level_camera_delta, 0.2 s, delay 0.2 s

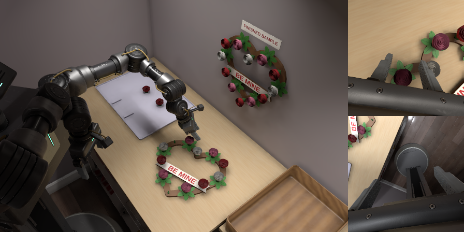R -272 772 547, 0 100 0, -22 0 -98, 110. L 91 1096 927, 46 89 2, 3 0 -100, 54. Base. Camera 1190, -1 72 69, 100 2 0

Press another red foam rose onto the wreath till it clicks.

R500500500 L479501607500501508500
